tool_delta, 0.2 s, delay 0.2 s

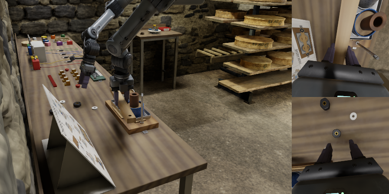R -349 530 1337, -28 95 -16, -48 0 88, 55. L -103 490 1033, -5 99 15, 95 0 32, 35. Base. Camera 653, 1 41 91, 100 -1 0

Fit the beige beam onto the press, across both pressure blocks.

R500500500 L583540471502500492465 B500500500
